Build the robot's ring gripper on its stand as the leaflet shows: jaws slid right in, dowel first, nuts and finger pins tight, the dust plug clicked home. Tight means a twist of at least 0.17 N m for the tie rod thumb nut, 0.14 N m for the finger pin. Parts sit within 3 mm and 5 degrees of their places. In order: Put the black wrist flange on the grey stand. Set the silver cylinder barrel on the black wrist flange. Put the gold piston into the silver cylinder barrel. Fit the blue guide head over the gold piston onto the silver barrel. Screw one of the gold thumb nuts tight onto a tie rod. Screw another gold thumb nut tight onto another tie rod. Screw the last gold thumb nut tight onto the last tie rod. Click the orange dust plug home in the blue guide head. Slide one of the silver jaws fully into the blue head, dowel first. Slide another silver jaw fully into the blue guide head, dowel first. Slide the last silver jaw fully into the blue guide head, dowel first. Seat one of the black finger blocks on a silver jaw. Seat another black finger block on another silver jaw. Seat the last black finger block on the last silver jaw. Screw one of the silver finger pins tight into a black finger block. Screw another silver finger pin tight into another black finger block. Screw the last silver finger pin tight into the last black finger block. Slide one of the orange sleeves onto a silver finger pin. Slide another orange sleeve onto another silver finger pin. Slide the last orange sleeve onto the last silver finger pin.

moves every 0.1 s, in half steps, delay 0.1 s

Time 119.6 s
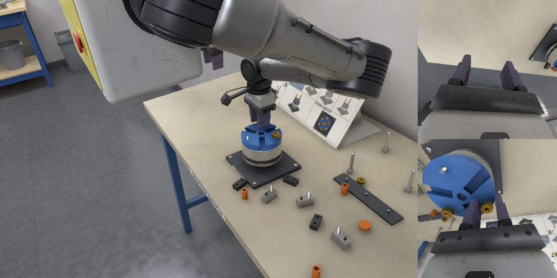C535 R527645466501600500450500587031e567575399 L494622531500600500541500409060e422548557

R500500500500386500500
R500498500500386500500
R500498500500386500500
R500500500500394500469
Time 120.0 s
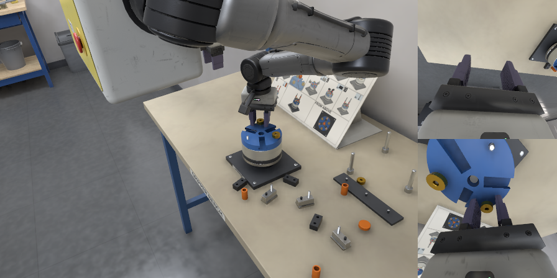C535 R527645466500600501403500523031e570567404 L494622531500600500541500409060e422548557

R500500500500432500500
hold
hold
hold
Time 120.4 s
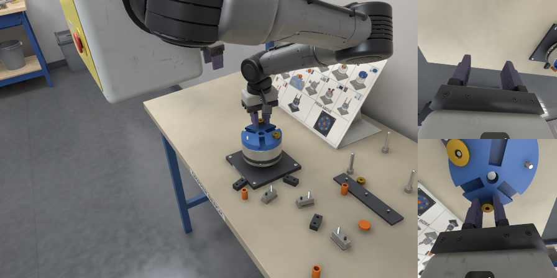C535 R527645466500600501404501473022e570562407 L494622531500600500541500409060e422548557

hold
hold
R500500500500544500500
R500500500500586500500
R500500500500608500500e494530481
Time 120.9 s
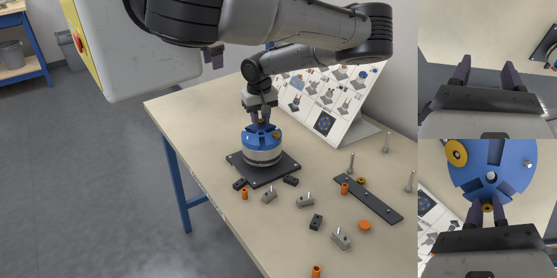C535 R527645466501600501401501484022e570563406 L494622531500600500541500409060e422548557

R500500500499610502500
R500500500499610502500
R498500499500610500500
R498500499500610500500
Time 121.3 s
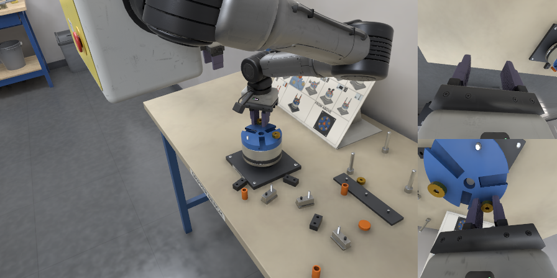C535 R527645466501600500419500558022e569570402 L494622531500600500541500409060e422548557

R497500501500612500500
R497500501500612500500
R497500501500610500500
R497500501502610501500
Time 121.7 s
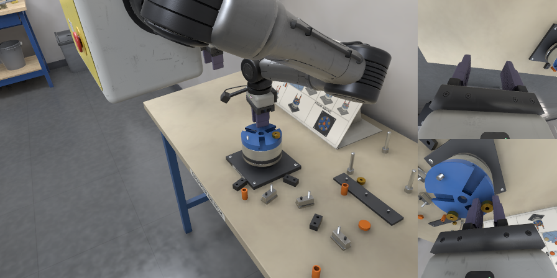C535 R527645466501600500485501599022e566579397 L495622531500600500541500409060e422548557

R497500501502610501500
R497500501500610500500
R496500503500610500500e473538483
R498500504502610501500
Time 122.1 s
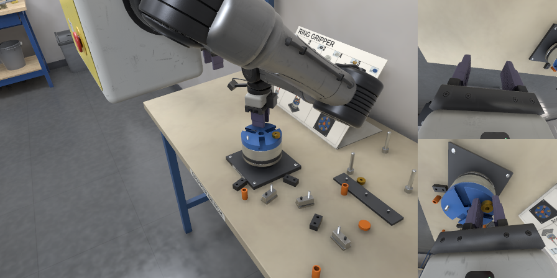C535 R527645466501600499560500580022e561588393 L495622531500600500541500409060e422548557

R498500504502610501500
R498500504502610501500
R498500504500610500500
R498500504500610500500
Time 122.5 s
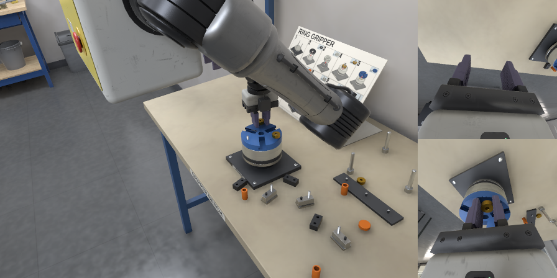C535 R527645466500600499599500514022e554596389 L494622531500600500541500409060e422548557

R498502504502612501500
R500502504503612499500e454536489
R500502504501610498500
R501502503500610500500
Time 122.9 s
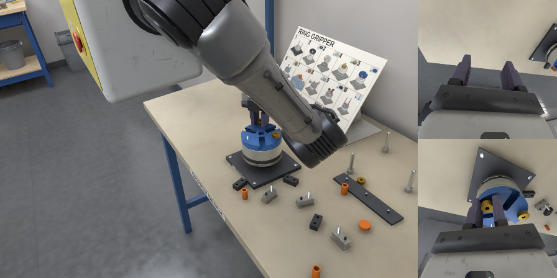C535 R527645466500600500579500438022e544604386 L494622531500600500541500409060e422548557

R501502503500610500500
R501502503501610498500
R501502503501610498500e436528501
R501502503500610500500
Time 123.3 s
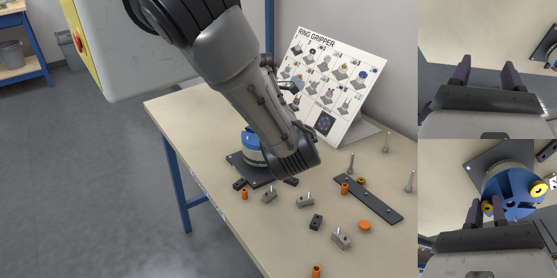C535 R527645466500600500512500401022e531611385 L494622531500600500541500409060e422548557

R501502503500604500510
R502502501500568500509
R500502500500528500500
hold
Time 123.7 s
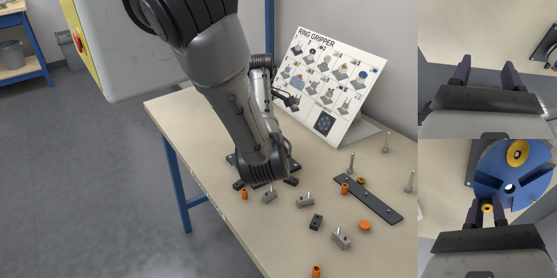C535 R527645466500600500446500416022e519615386 L494622531500600500541500409060e422548557

hold
hold
hold
hold
hold
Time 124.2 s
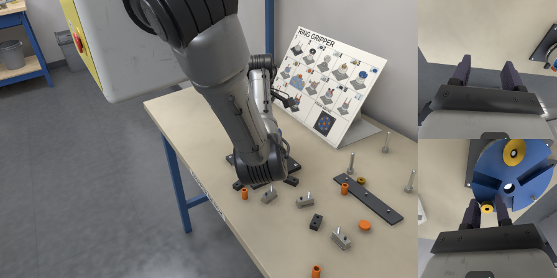C535 R527646466500600500445500417031e518615386 L494622531500600500541500409060e422548557

R502498501501454498500
R502498501501408498500e565480493
R503500499500386500500
R501500498499386502500
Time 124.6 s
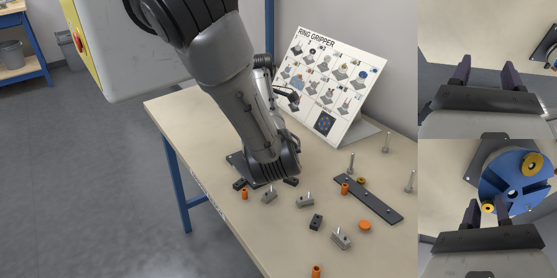C535 R527645466501600500483501401031e525614386 L494622531500600500541500409060e422548557

R498500499499386502500
R500500500500386500500e568464504
R502500501500386500500
R502500501499388502500
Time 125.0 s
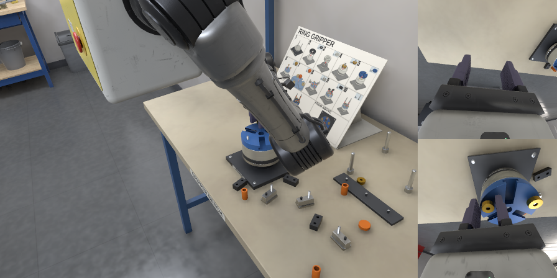C535 R527645466501600500561500421031e539607386 L494622531500600500541500409060e422548557

R500500500499388502500
R500500500499386502500
R500500500500386500500
R500500500500388500500e547456518
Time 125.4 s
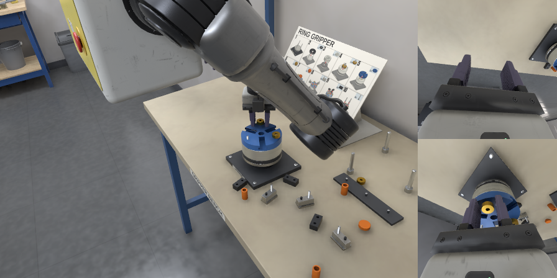C535 R527646466500600500599500490031e550599388 L494622531500600500541500409060e422548557

R500498500500388500500
R503498499499386502500
R500500500499386502500
R500500500500386500500
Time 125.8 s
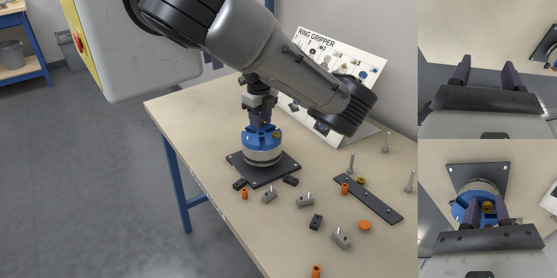C535 R527645466500600500576500565031e559590391 L494622531500600500541500409060e422548557

R500498500500386500500
R500498500500386500500
R500500500500388500500
R499500502500388500500
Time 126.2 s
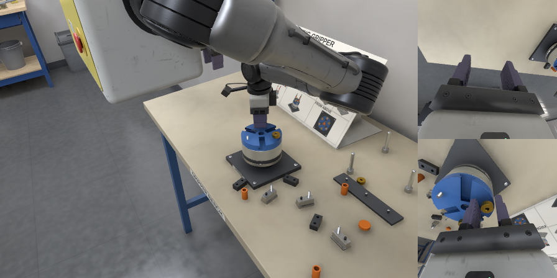C535 R527645466501600500504500600031e564582396 L494622531500600500541500409060e422548557

R499500502500386500500
R500500500500386500500
R501500498500386500500
R500498500500386500500
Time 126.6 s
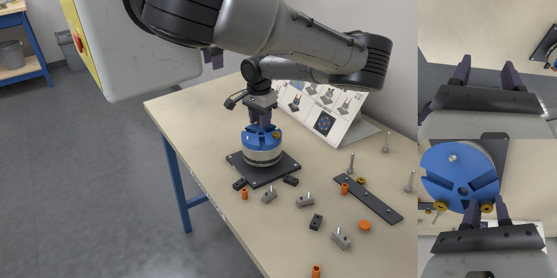C535 R527646466501600500430500571031e568573400 L494622531500600500541500409060e422548557

R499498502499388502500
R500500500500388500500e508456529
R500500500500386500500
R500498500500394500469
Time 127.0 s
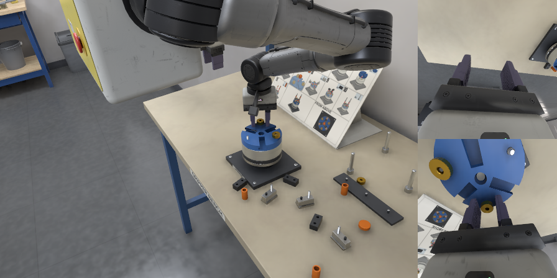C535 R527646466501600501400501498031e570565406 L494622531500600500541500409060e422548557

R502500501500432500500
R500500500
hold
hold
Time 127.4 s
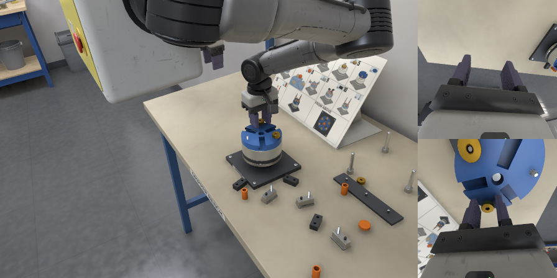C535 R527645466500600501409501459029e570560409 L494622531500600500541500409060e422548557

hold
hold
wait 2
R500500500500544500500
R500500500500586500500
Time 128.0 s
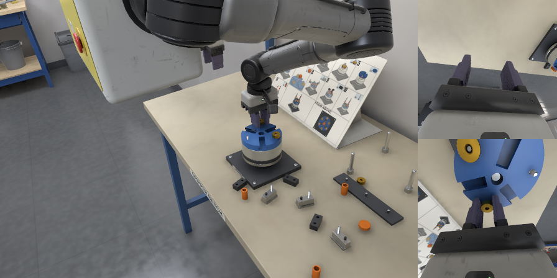C535 R527645466500600501409501459022e570560409 L494622531500600500541500409060e422548557

R500500500500608500500
R500500500500610500500
R500500500500612500500
R498500499500610500500
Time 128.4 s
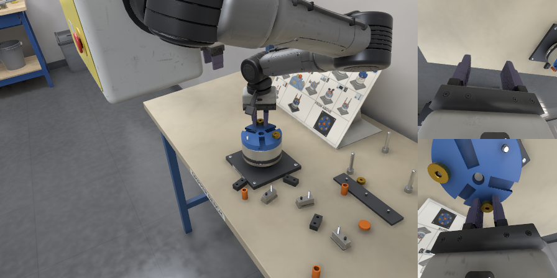C535 R527645466501600501404501526022e570567404 L494622531500600500541500409060e422548557

R498500499500610500500
R498500499500610500500
R497500501500610500500
R497500501502610501500
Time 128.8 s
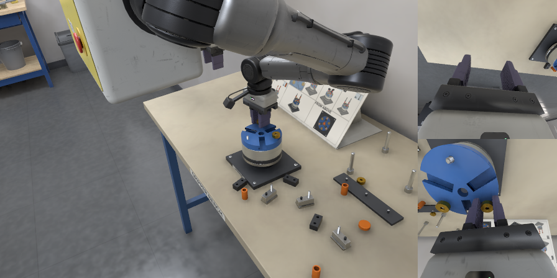C535 R527645466501600500451501587022e567575399 L495622531500600500541500409060e422548557

R497500501502612501500e482538479
R497500501502612501500
R496502503502610501500
R496502503502610501500
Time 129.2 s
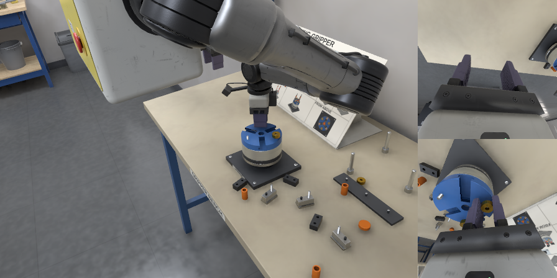C535 R527645466501600500529500596022e564583395 L495622531500600500541500409060e422548557

R496502503502610501500
R496502503502610501500
R498502504502610501500
R498502504502610501500e464538486
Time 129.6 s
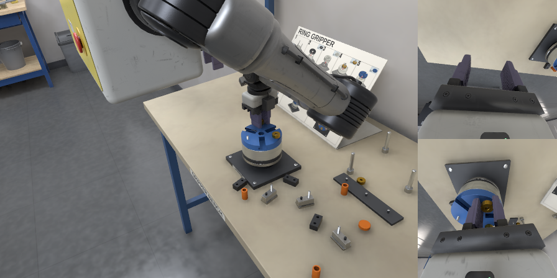C535 R527645466500600499588500547022e557592391 L495622531500600500541500409060e422548557

R498502504502610501500
R498502504500612500500
R500502504500612500500
R500502504500610500500
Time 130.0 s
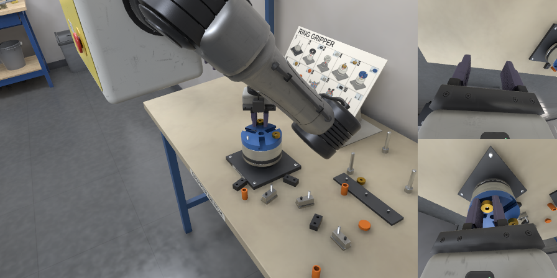C535 R527646466500600499595500470022e549600387 L494622531500600500541500409060e422548557

R500502504503610499500
R500502504503610499500e445534494
R501502503500610500500
R501502503500610500500
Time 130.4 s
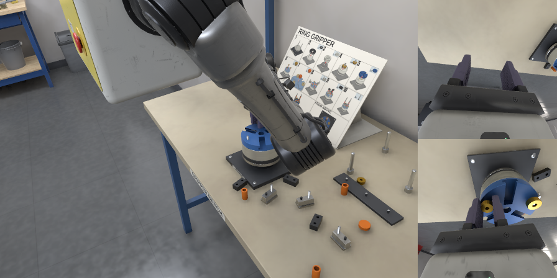C535 R527646466500600500545500411022e538608385 L494622531500600500541500409060e422548557

R501502503500612500500
R501502503500604500510e437524503
R502502501501568498509
R502502501501528498500
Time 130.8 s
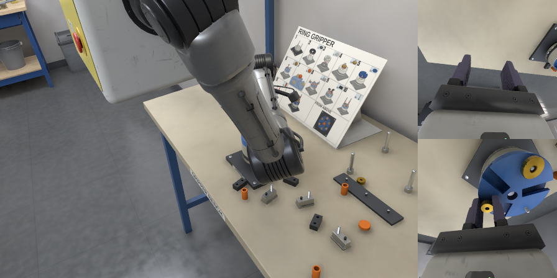C535 R527646466500600500469500405022e525614386 L494622531500600500541500409060e422548557

hold
hold
hold
hold
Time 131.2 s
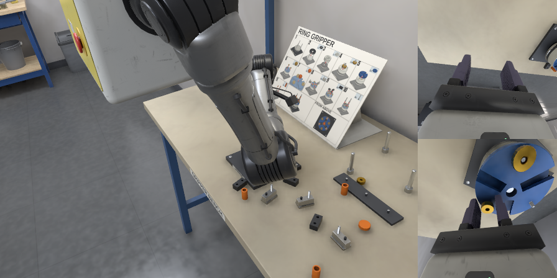C535 R527646466500600500458500409031e523614386 L494622531500600500541500409060e422548557

hold
hold
R500500500500454500500
R500500500500410500500
R503498499500390500500
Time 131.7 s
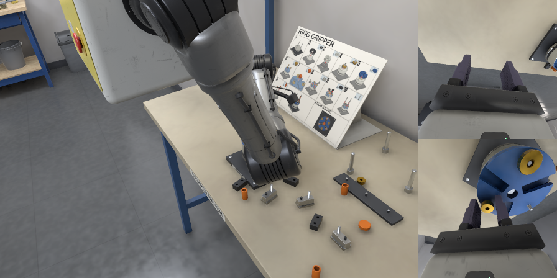C535 R527646466500600501478501402031e525614385 L494622531500600500541500409060e422548557

R500498500499390502500e569468502
R498500499499390502500
R502500501500390500500
R500500500500390500500
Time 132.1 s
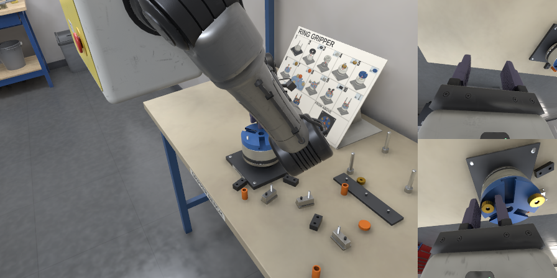C535 R527646466500600500554500416031e538608386 L495622531500600500541500409060e422548557

R500500500499390502500
R500500500499390502500e553458512
R502500501500390500500
R500500500500390500500
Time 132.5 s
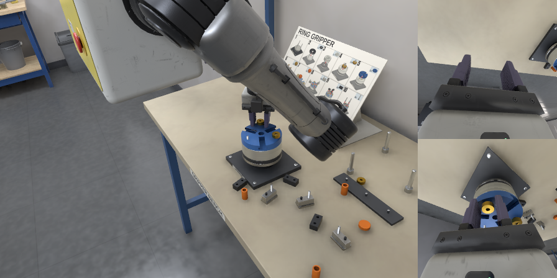C535 R527646466500600500598500480031e549600387 L494622531500600500541500409060e422548557

R500500500499392502500
R500498500499390502500
R502498501500390500500
R500500500500390500500
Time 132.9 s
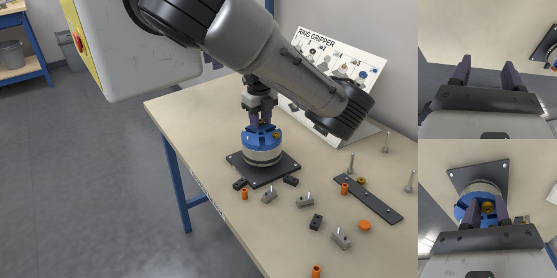C535 R527646466500600500583500555031e557592391 L494622531500600500541500409060e422548557

R500500500500390500500
R500500500500390500500e529454522
R500498500500390500500
R500498500500390500500
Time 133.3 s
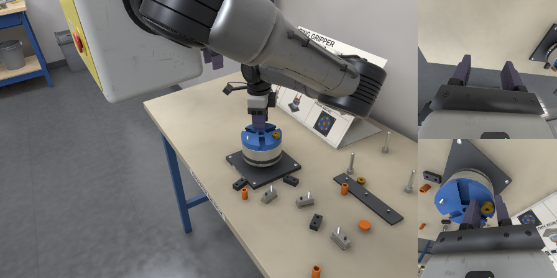C535 R527646466501600500519500598031e563583395 L494622531500600500541500409060e422548557

R500500500500390500500
R500500500500390500500
R500500500500390500500
R500500500499390502500
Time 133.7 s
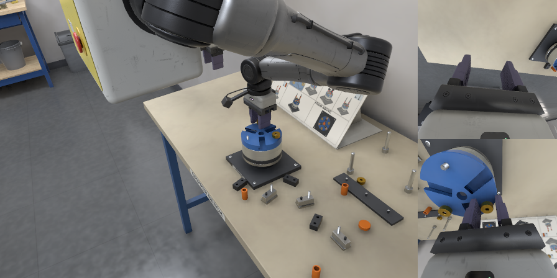C535 R527646466501600500444500583031e567574400 L494622531500600500541500409060e422548557

R500500500500390500500
R500498500500390500500
R500498500500390500500
R499500502500390500500
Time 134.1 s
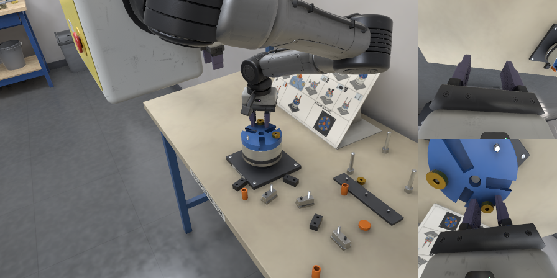C535 R527646466500600500402500518031e570567404 L494622531500600500541500409060e422548557

R500500500500398500469
R500500500500434500500
hold
hold
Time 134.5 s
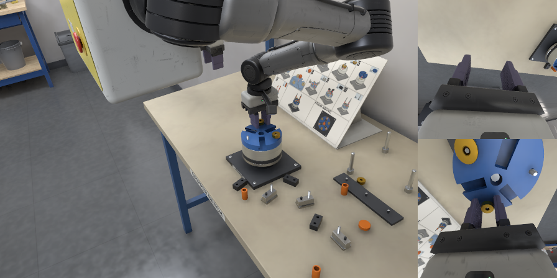C535 R527646466500600501408501460023e570560409 L495622531500600500541500409060e422548557

hold
hold
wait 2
R500500500500544500500
R500500500500588500500
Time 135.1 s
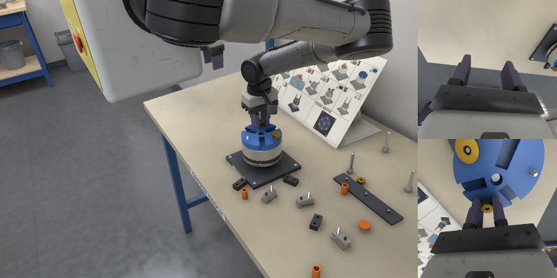C535 R527646466500600501408501460022e570560409 L494622531500600500541500409060e422548557

R500500500500608500500e497530480
R500500500500610500500
R500500500500610500500
R500500500500610500500
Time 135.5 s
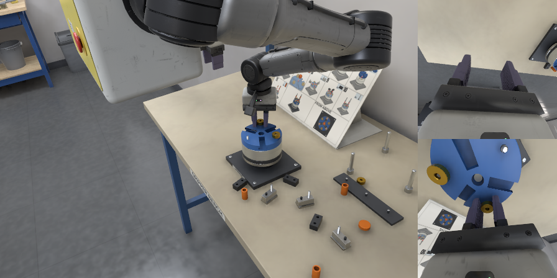C535 R527646466501600500404501528022e570566405 L494622531500600500541500409060e422548557

R498500499500610500500
R497500501500610500500
R497500501500610500500
R497500501500610500500
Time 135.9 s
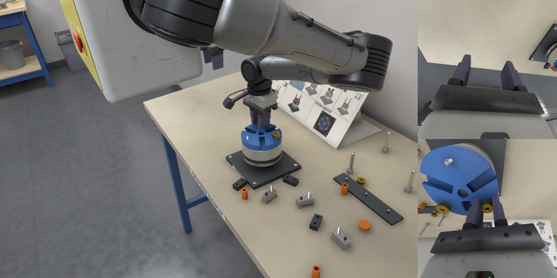C535 R527646466501600500453501588022e567575400 L495622531500600500541500409060e422548557

R497500501502612501500
R497500501502612501500
R497500501500610500500e478538482
R497500501500610500500
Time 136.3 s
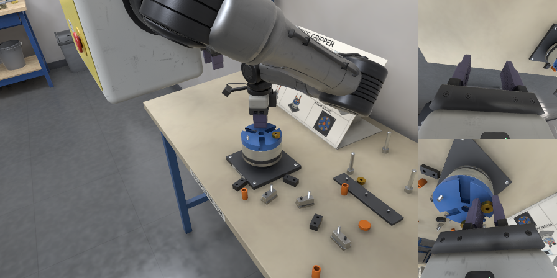C535 R527646466501600500531500595022e563583395 L494622531500600500541500409060e422548557

R498500504502610501500
R498500504502610501500
R498500504502610501500
R498500504500610500500
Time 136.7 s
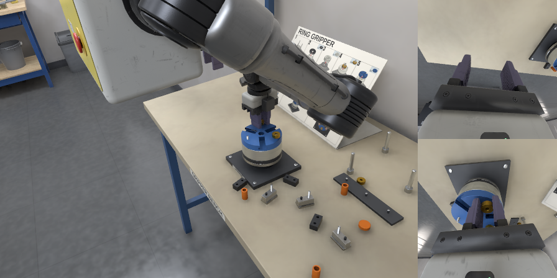C535 R527646466500600499589500545022e558592391 L494622531500600500541500409060e422548557

R498500504500610500500
R498500504502612501500e459536488
R498500504502612501500
R500500504500610500500
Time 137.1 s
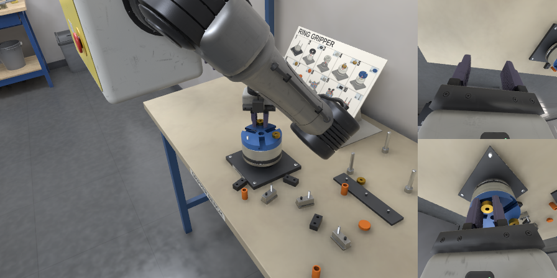C535 R527646466500600499595500468022e549600387 L494622531500600500541500409060e422548557

R500500504500610500500
R501500503501610498500
R501500503501610498500
R501502503501610498500e440530498
